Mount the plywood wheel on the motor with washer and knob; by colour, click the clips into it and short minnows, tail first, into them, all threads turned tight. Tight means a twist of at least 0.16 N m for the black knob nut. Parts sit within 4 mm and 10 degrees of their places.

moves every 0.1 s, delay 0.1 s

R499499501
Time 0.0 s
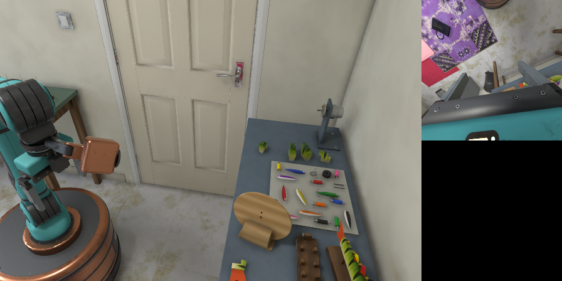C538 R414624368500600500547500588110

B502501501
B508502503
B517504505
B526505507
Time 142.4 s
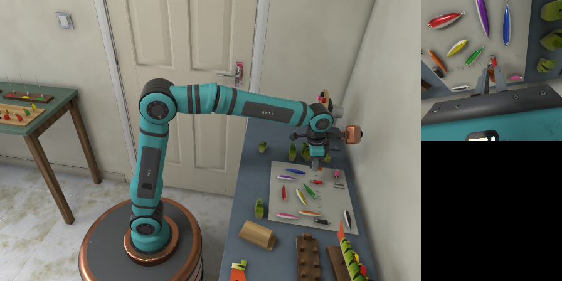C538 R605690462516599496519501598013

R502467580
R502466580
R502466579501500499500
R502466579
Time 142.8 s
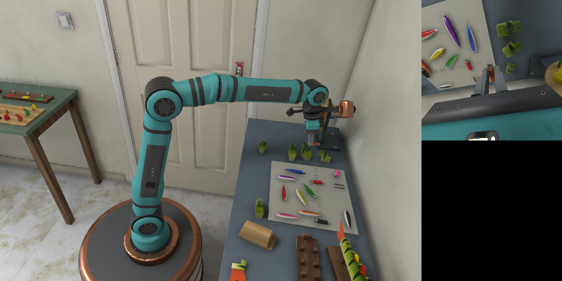C538 R606679489516599496518501598013

R502467577501501499500
R505470570501501499500
R508474558501501499500
R513482540
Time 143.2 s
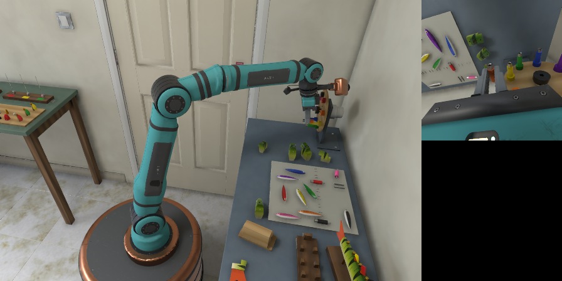C538 R608669514517598496519501598013

R514488523
R511493509
hold
R501497500500500499500
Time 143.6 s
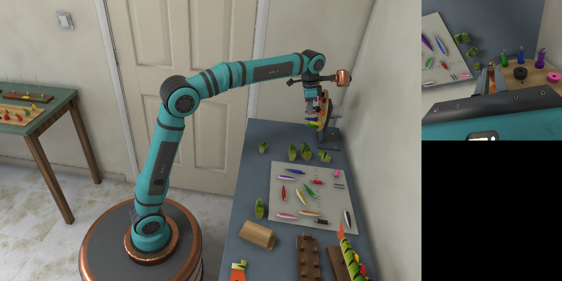C538 R612666522517598496520500598013

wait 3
R499499499
hold
R499499498
hold
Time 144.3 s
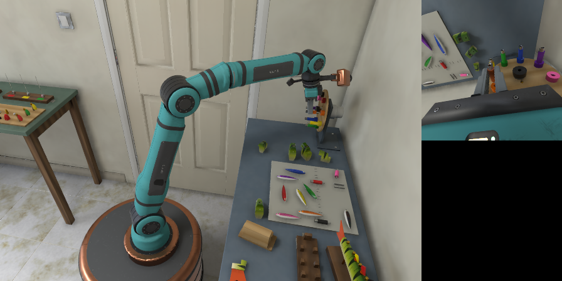C538 R612665522518598496520500598013

hold
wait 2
R500498499
R502497498
R504497498
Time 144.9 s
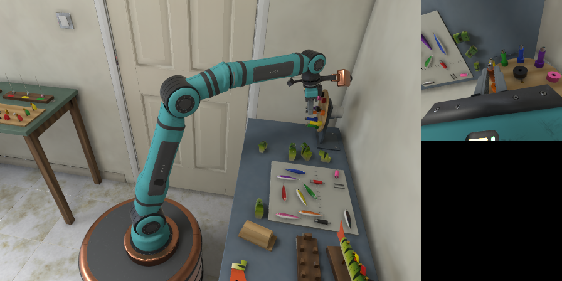C538 R613665522518598496520500598013

R505497498
R506498498
R506498497
R506498497
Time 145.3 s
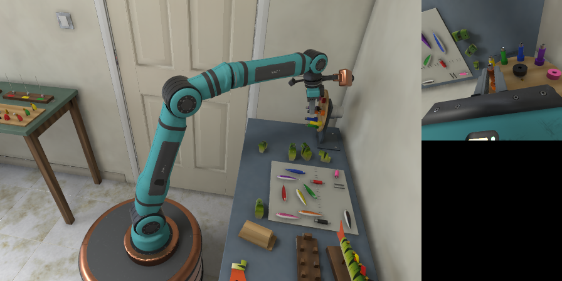C538 R614665521518598496520500598013

R506498497
R506498498499501500500
R506498498
hold
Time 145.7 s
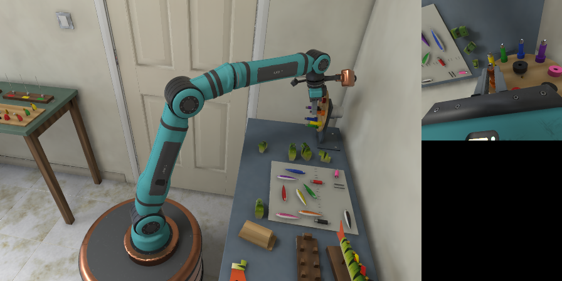C538 R617665521518598496520500598013

R501499498
R498499499500500499500
R496499499
R495499500
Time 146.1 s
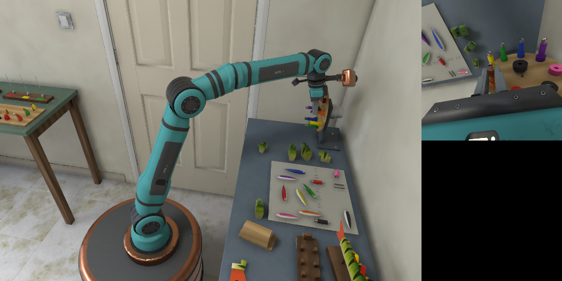C538 R617665521517598496520501598013

hold
hold
hold
R498498499500500500511
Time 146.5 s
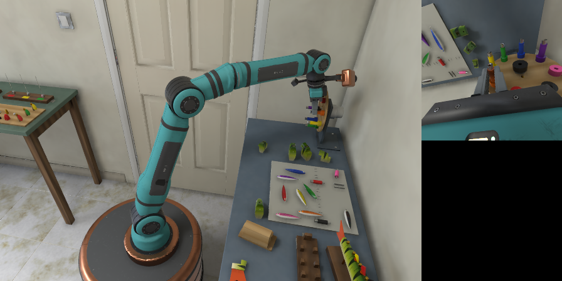C538 R617665521518598496520500598013

hold
hold
hold
R495494500
R490489499501502500500
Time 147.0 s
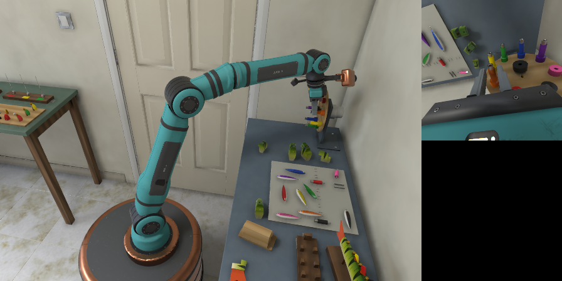C538 R617665521518598496520500598024

R490483492502509499500
R495482482504519498500
R508485467507533498500
R520491454510545498500
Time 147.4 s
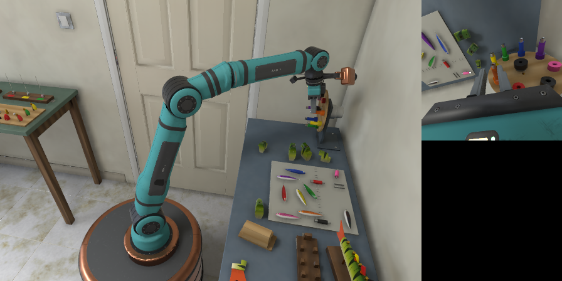C538 R615661519518598496529498596024

R529502445512554498500
R531514440512558500500
R529532440510558503500
R526549442509557506500
